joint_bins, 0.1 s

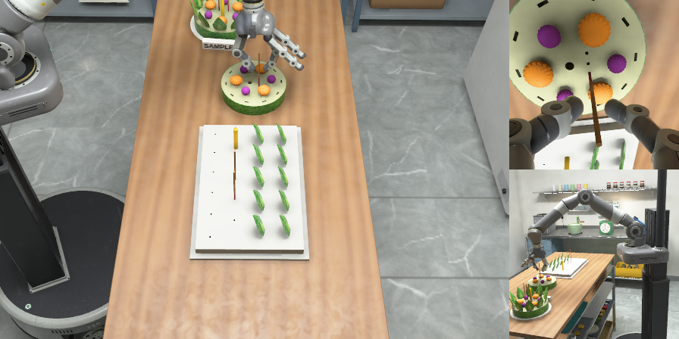R joints 5 48 6 79 -39 63 24, 713 -83 126, 1 -23 -97, 87 -47 12, 22, tips 0 -24 176, 30 125 157, 0 21 178, -30 122 160. Torso joints 867. Base. Camera 183 -1234 1293, 25 55 -80, 92 -40 1

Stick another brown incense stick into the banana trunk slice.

128 123 128 127 128 135 123 37 128 128 128 128 128 128 128 128 128 128 128 128 128 128 128 128
